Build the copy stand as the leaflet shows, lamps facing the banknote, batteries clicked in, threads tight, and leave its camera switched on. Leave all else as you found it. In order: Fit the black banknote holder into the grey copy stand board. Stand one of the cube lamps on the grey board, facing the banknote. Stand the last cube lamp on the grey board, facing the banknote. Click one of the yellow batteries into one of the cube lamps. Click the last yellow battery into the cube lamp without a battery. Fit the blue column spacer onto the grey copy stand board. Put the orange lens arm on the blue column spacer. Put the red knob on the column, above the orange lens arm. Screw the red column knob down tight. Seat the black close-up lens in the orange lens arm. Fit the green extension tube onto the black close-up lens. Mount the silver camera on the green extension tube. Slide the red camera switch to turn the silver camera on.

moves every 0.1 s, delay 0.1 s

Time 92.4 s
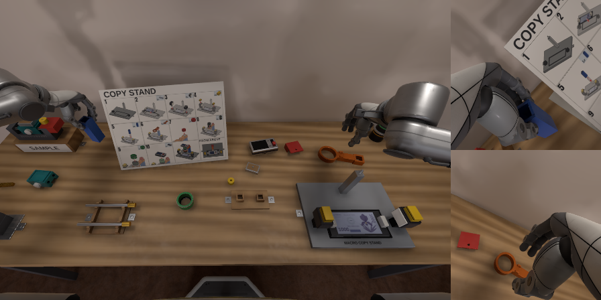C552 R591620358500600500523500597046t514520634i526582636m507582635r489543571e647562267 L379626373499600501469501405027t515473634i526429635m507429635r489454560e344556265 E500552

L528491455499512499500t501478494
L530491458499511499500t501478494
L533491464499511499500t501478494
L537491472499512499500t501478494
L542492481499512499500t501478494
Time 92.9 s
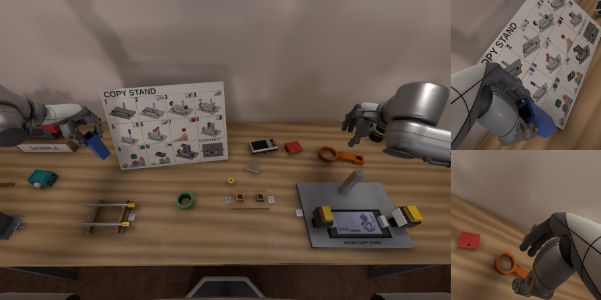C552 R591620358500600500523500597046t514520634i526582636m507582635r489543571e647562268 L396621353499600501449500414027t515473634i526429635m507429635r489454560e342546256 E500552

L547491489499512499500t501478494
L551491494499512500500t501478494e504517525
L552491497500512500500t501478494
L552490498500512499500t501478494
L552491498500512499500t501478494
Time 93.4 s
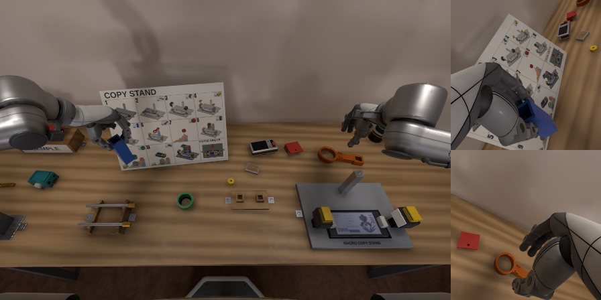C552 R591621358500600500523500597046t514520634i526582636m507582635r489543571e647563267 L422618349499600500431500427027t515473634i526429636m507429635r489454560e345556269 E500552

L552490498500512500500t501478494
L552490498500511500500t501478494
L551490498500511499500t501478494
L548491498500511499500t501478494
L541492498500510499500t501478494
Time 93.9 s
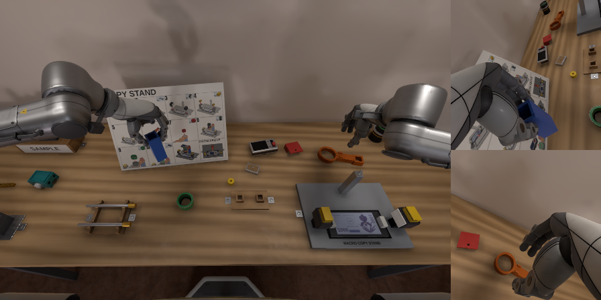C552 R591621358500600500523500597046t514520634i526582636m507582635r489543571e647562267 L449613348500600500418500443027t515473634i526429636m507429635r489454560e355567289 E500552

L532494498500507500500t501478494
L521495498500504500500t501478494
L511497498500503499500t501478494
Lt501478494
L499499499t501478494m499510497
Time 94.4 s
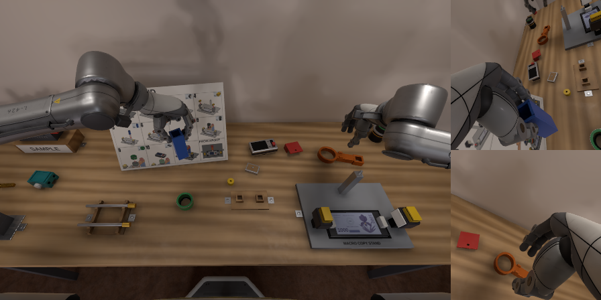C552 R591621358500600500523500597046t514520634i526582636m507582635r489543571e647562267 L462611348500600500412500452027t515473634i526429636m507429635r489454560e361569298 E500552

Lt501478494
Lt501478494
Lt501478494
Lt501478494
Lt501478494
Lt501478494
Lt501478494
Lt501478494
Lt501478494
L499499499t501478494
Lt501478493 B500495500
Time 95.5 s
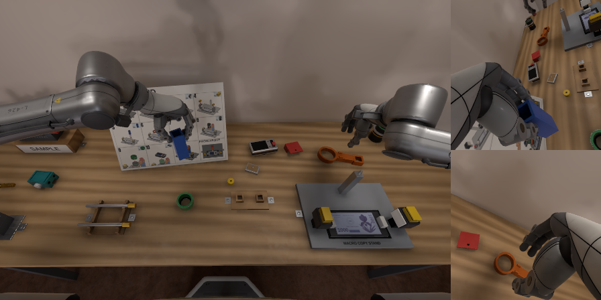C552 R591621358500600500523500597046t514520634i526582636m507582635r489543571e647562267 L462611348500600500412500452027t515473634i526429636m506429635r489454560e361569298 E500552

Lt501478493 B500487500
Lt500478494 B500478500
L504499499t500478494 B500469500
Lt500478494 B500461501
Lt500478494 B500454501
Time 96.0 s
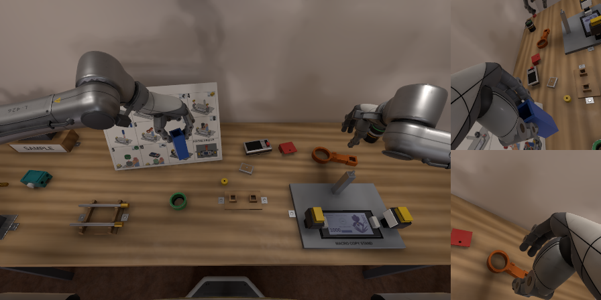C552 R592621358500600500523500597046t514520634i526582636m507582635r489543571e650562267 L462611348501600500412500452027t515472634i526429636m506429635r489454560e364569298 E500552

Lt500478494 B500447500
Lt500478494 B500441500
Lt500478494 B500437501
Lt500478494 B499435501
Lt500478494 B499432500
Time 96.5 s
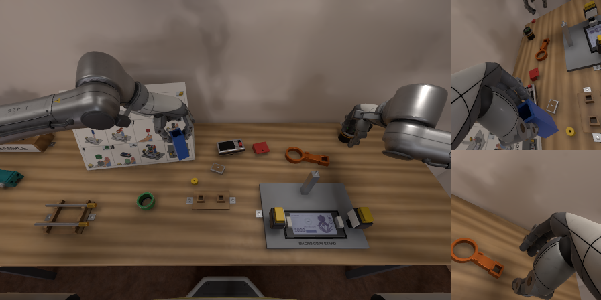C552 R591621358500600500523500597046t514520634i526582636m507582635r489543571e651562267 L462611348500600500412500452027t515472634i526429636m506429635r489454560e365569297 E500552

Lt500478494 B500432500
Lt500478494 B500432500
Lt500478494 B500434500
Lt500478494 B500437501
Lt500478494 B500441501
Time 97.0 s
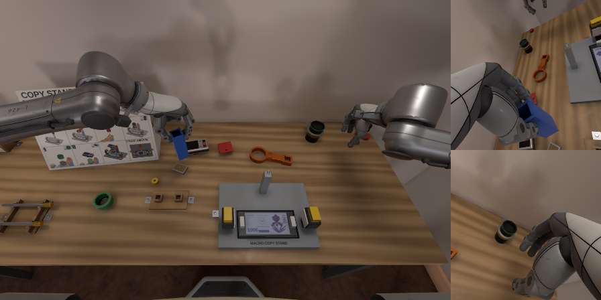C552 R591621358499600500523500597046t514520634i526582636m507582635r489543571e650562267 L462611348500600500412500452027t515472634i526429636m506429635r489454560e364569297 E500552

Lt500478494 B500447500
Lt500478494 B500454500
Lt500478494 B500461500
Lt500478494 B500469500
Lt500478494 B500477500
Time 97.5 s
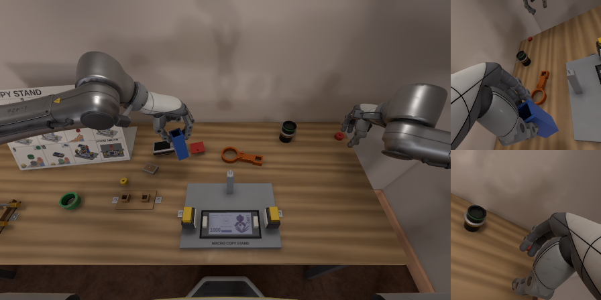C552 R591621358499600500523500597046t514520634i526582636m507582635r489543571e647562267 L461611348500600500412500452027t515472634i526429636m506429635r489454560e361569297 E500552

Lt500478494 B500487500
Lt500478494
Lt499478494
Lt499478494
Lt499478494
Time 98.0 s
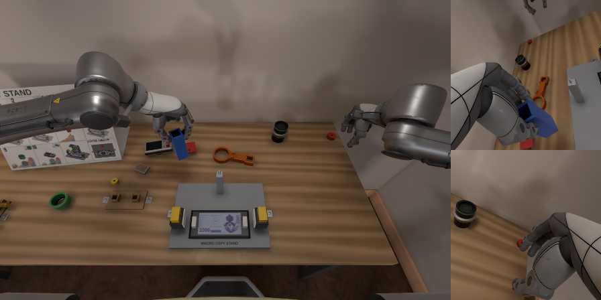C552 R591621358500600500523500597046t514520634i526582636m507582635r489543571e647563267 L461611348500600500412500452027t515472634i526429636m506429635r489454560e361569297 E500552

Lt499478494
Lt499478494
Lt499478494
Lt499478494
Lt499478494
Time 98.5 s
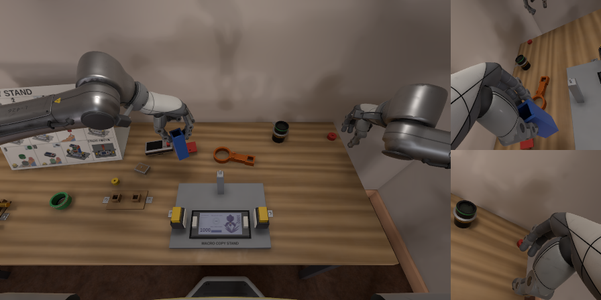C552 R591621358499600500523500597046t514520634i526582636m507582635r489543571e647562267 L462611348500600500412500452027t515472634i526429636m506429635r489454560e360569298 E500552

Lt499478494
L501499498t499478494
L505498496500502500500t499478494
L511498494500506500500t499478494
L519497490500510500500t499478494
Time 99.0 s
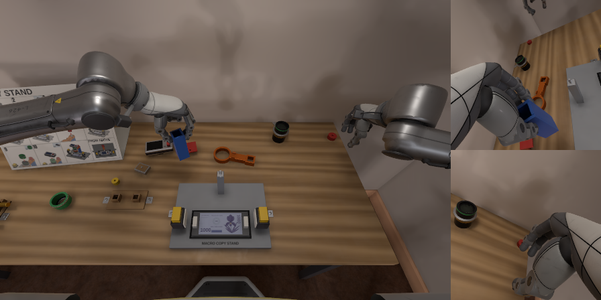C552 R591621358500600500523500597046t514520634i526582636m507582635r489543571e647562267 L463611347500600500411500454027t515472634i526429636m506429635r489454560e362570299 E500552

L527496487501513500500t499478494
L533495484501516500500t499478494
L537495482500518500500t499478494
L538497481500518500500t499478494
L534498483500516499500t499478494
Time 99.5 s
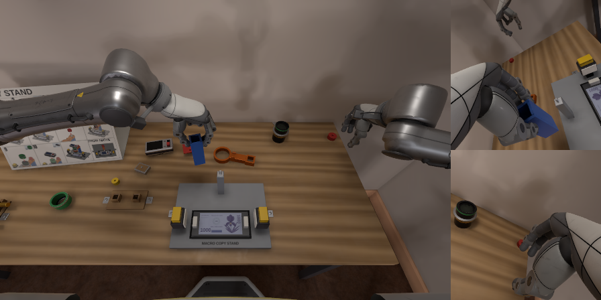C552 R591621358500600500523500597046t514520634i526582636m507582635r489543571e647562267 L480609340500600500402500481027t515472634i526429636m506429635r489454560e374571311 E500552

L527500485500513499500t499478494
L519502489500510499500t499478494
L510503493500506499500t499478494
L504503497t498478494
L500502498t498478494
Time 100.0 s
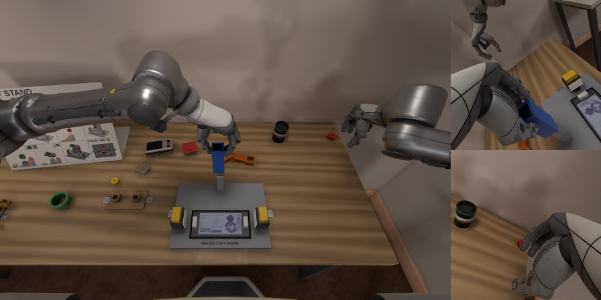C552 R591621358499600500523500597046t514520634i526582636m507582635r489543571e647562267 L491610334500600500400500500027t515472634i526429636m506429635r489454560e381573317 E500552

Lt498478494
Lt498478493
L499499499t498478493
Lt498478494
L500501499501501501500t498479494m500510496
L500503499t498479494
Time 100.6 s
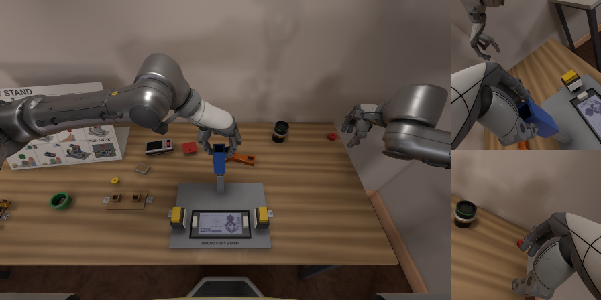C552 R591621358499600500523500597046t514520634i526582636m507582635r489543571e647562267 L492611334500600501400500500027t515472634i526429636m506429635r489454560e382574317 E500552

L500504499t498479494
L500505498t498479494
L499505498t498478494
L499504499t498478494
L499504499t498479494
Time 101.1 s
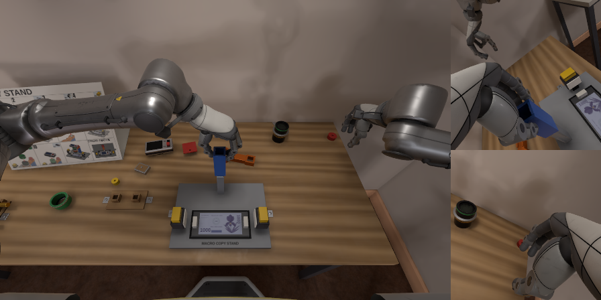C552 R591621358499600500523500597046t514520634i526582636m507582635r489543571e647562267 L492614334500600501400500500027t515473634i526429636m507429635r489454560e382576317 E500552

L499505499t498478493
L499505499t498478493
L499505499t498478494
L499505498t498479494
L499505498t498479494
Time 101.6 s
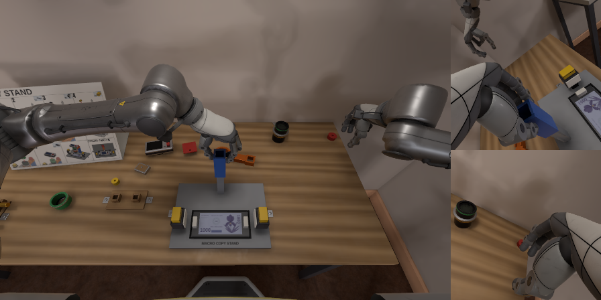C552 R591621358499600500523500597046t514520634i526582636m507582635r489543571e647562267 L492617334500600501400500500027t515472634i526429636m507429635r489454560e382578316 E500552

L499505499t498479494
L499504499t498479494
L499504499t498479494
L499503499t498479494
Lt498479494
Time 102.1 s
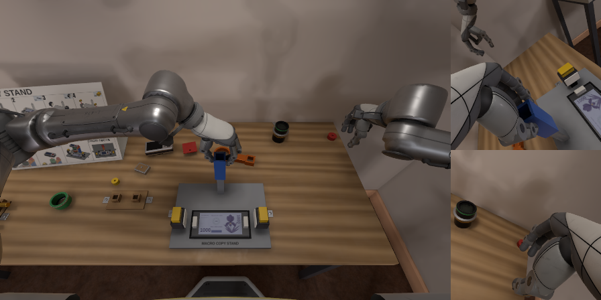C552 R591621358499600500523500597046t514520634i526582636m507582635r489543571e647562267 L492620334500600501400500500027t515473634i526429636m507429635r489454560e382580316 E500552

Lt498479494
Lt498479494
Lt498479494
L499501499t498479494
L499506499500500501500t498479494
L499513498t498479494
L499521499t498479494
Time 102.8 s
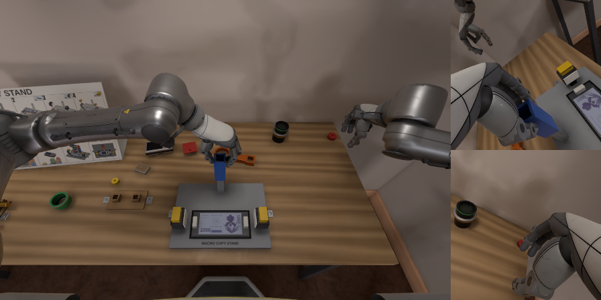C552 R591621358499600500523500597046t514520634i526582636m507582635r489543571e647562267 L492623334499600501400499500027t515473634i526429636m507429635r489454560e383581315 E500552

L498526499t498479494
L498527499t498479494
L499528498t498479494
L499528499t497479494
L499527499501500500500t497479494
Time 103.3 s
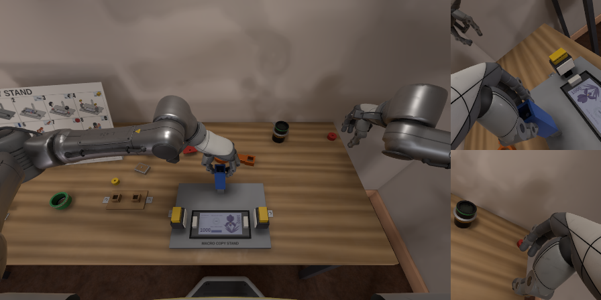C552 R591621358499600500523500597046t514520634i526582636m507582635r489543571e647562267 L492638334499600501400499500027t515473634i526429636m507429635r489454560e383591312 E500552

L499525499t497479494i499510497
L499520498t497479494
L499512499t497479494
L499506499t498486497i499507499m500507498
L499502499500499500500t499497500i500502500m500502500
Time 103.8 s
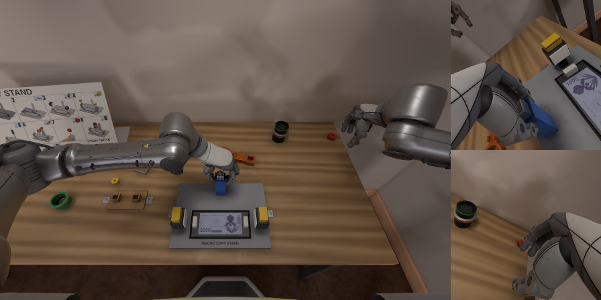C552 R591621358499600500523500597046t514520634i526582636m507582635r489543571e647562267 L492648334499600501400499500028t515473634i526429636m507429635r489454560e384596309 E500552

Lt500501500i500499500m500499500
hold
Li500499500m500499500
L498500499t500500499i500499500m500499500
Lt500503500i500496500m500496500
Lt499507500i499490500m500491500r500502504
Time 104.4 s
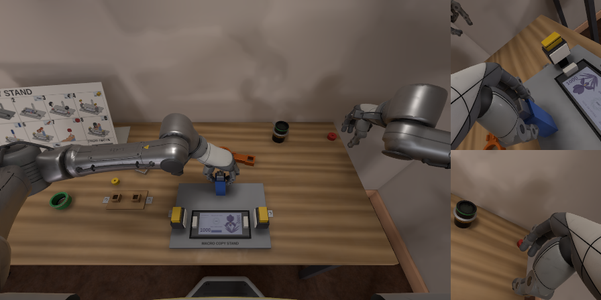C552 R591621358499600500523500597046t514520634i526582636m507582635r489543571e647562267 L492648334499600501400499499033t514475634i527426636m507426636r489454560e384596309 E500552

Lt499508500i499489499m500490499r500503507
Lt499504500i499494500m500494500r500502508
Lm500498500r500501506
R496500499 L499496499r500500504
R491502500 L499492499
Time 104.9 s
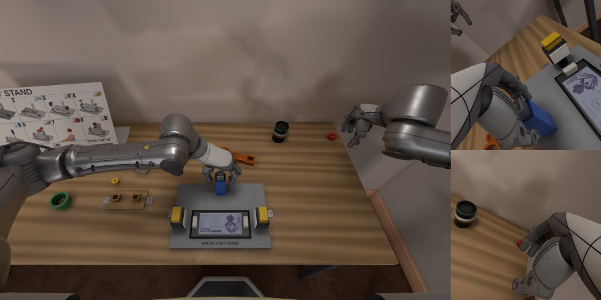C552 R591621358500600500523500597046t514520634i526582636m507582635r489543571e647563267 L492648334499600501400499499049t513482634i525417636m507417635r489457570e384596309 E500552

R483506502 L499485499
R474510504 L499478499r500500501
R465514506 L498471500500499500500
R458517507 L495468500500497500500
R453518508 L487471501500494500500t499503500i500496500m500497500
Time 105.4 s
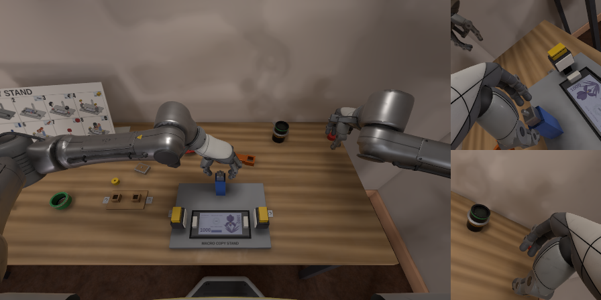C552 R576628361499600500523500597046t514520634i526582636m507582635r489543571e640577279 L491635334499600501400499497049t513482634i525417636m507417635r489457571e382589311 E500552

R452519507e470535535 L479476503500491500500t499507500i500493500m500493500
R452519507e468531533 L471482505500487500500t498510500i500490500m500490500
R453519507e465530531 L464487506500484500500t499509500i500491500m500491500
R453520507e464529528 L461490507500482499500
R454520507e462527526 L460491507500481499500
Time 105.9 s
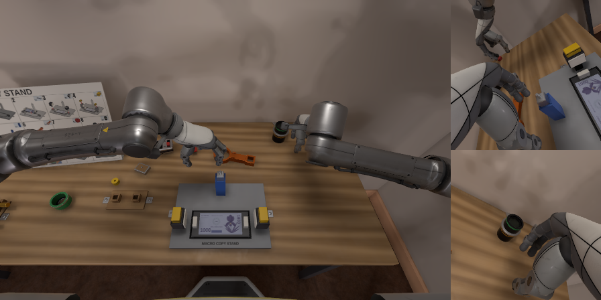C552 R551639365500600500523500597046t514520634i526582636m507582635r489543571e623594295 L475626338499600501404499472071t512493634i525405636m507405635r489457571e369583302 E500552

R454520507e460524525 L460492507500481500500
R454519507e460521523 L460494507500481501500
R454519508e458520521 L460495508500481500500
R454519508501500500500e457518519 L460496508500481500500
R457520507e459516515 L460498508500481500500
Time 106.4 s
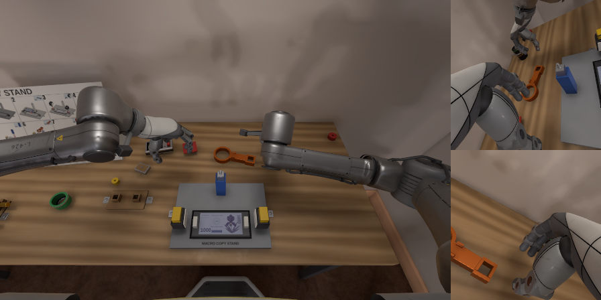C552 R526650370500600500523500597046t514520634i526582636m507582635r489543571e601605307 L454623342499600501420500440072t511493634i525404636m507405635r489457571e356577286 E500552

R460520506e461514512 L460498508500481500500
R468519505e468511509 L460498507500481501500
R476516504 L461498507500481501500
R486512502 L461497508500481500500
R494509500 L461497508500481500500
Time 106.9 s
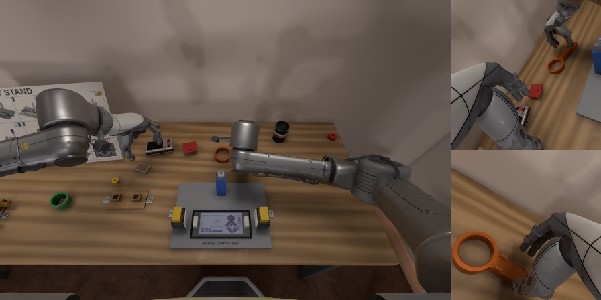C552 R510660373500600500523500597046t514520634i526582636m507582635r489543571e586611311 L432622347500600500446500416072t511493634i525404636m507405635r489457571e348571271 E500552

R499505499 L461497507500481501500
L461498507501482501500
L461498507501481501500
L461498507500481500500
L463497507500483500500
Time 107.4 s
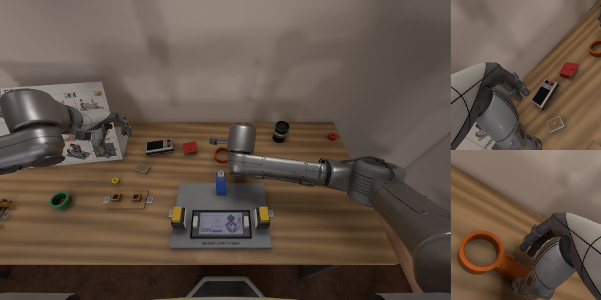C552 R510661373500600500523500597046t514520634i526582636m507582635r489543571e585612311 L410621352500600500479500402072t511493634i525404636m507405635r489457571e344564261 E500552

L468498506500485501500
L477498504500488501500
L485498503500492501500
L492498501501496501500
hold
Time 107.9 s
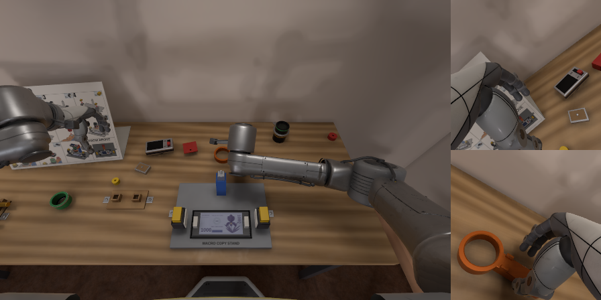C552 R510661373500600500523500597046t514520634i526582636m507582635r489543571e586612311 L398621354500600500498500400072t511493634i525404636m507405635r489457571e343561258 E500552

L501499499500499500500
L501499499
hold
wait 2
R502499499 L503498498
hold
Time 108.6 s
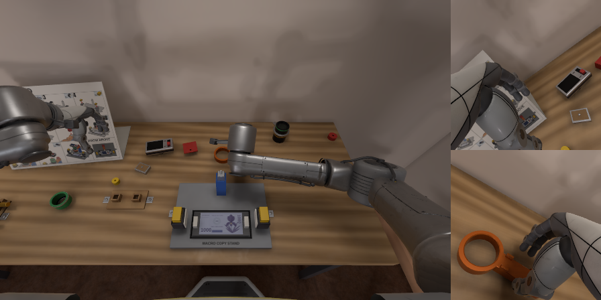C552 R510661373500600500523500597046t514520634i526582636m507582635r489543571e586612311 L398621354500600500499500400072t511493634i525404636m507405635r489457571e343562258 E500552

hold
hold
R501500500500498500500
R501502502500495500500
R501504504500492500500
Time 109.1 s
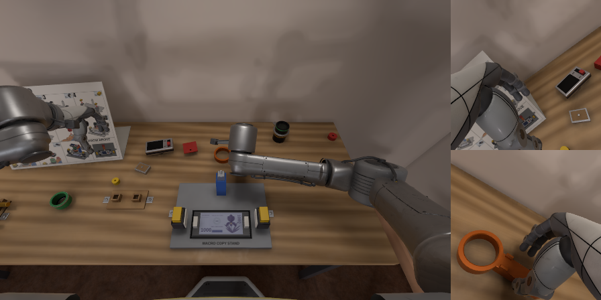C552 R510662373500600500520500598046t514520634i526582636m507582635r489543571e587611311 L398621354500600500499500400072t511493634i525404636m507405635r489457571e343562258 E500552

R501507504500490500500t500502500i500498500m500499500
R501511503500492500500t501505500i500494500m500495500
R501514501500495500500t501505500
R501513500t501504500i500494500m500495500e499502499
R502512499t500499500i500494500m500495500e499502499
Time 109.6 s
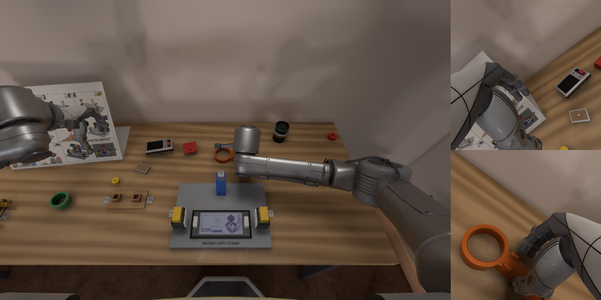C552 R510668375501600499508500600036t514524634i526576636m507577635r489543571e588611311 L398621354500600500499500400072t511493634i525404636m507405635r489457571e343562259 E500552

Ri500494500m500495500 L501499500
R501501499i500494500m500495500
Ri500494500m500495500
Ri499494500m500495500
Ri499494500m500495500
